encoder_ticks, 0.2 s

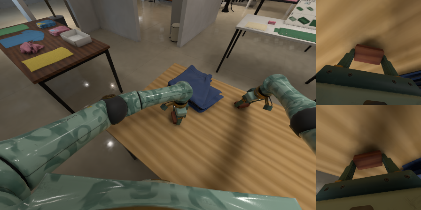R joints 65 34 -51 23 90 -76 -14, 597 -482 863, 21 6 -98, -30 95 0, 74. L joints 65 -8 -82 53 90 -98 14, 471 -72 861, -1 -1 -100, 98 21 -1, 74. Torso joints 392. Base. Camera 123 6 1421, 60 5 -80, 8 -100 0
2785,2433,1466,2309,3075,1181,1884,74,2786,1952,1114,2653,3066,935,2205,74,392,0,0,2048

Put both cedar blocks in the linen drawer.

2749,2503,1470,2468,3088,1130,1985,64,2802,1966,1121,2693,3092,899,2239,64,392,0,0,2048
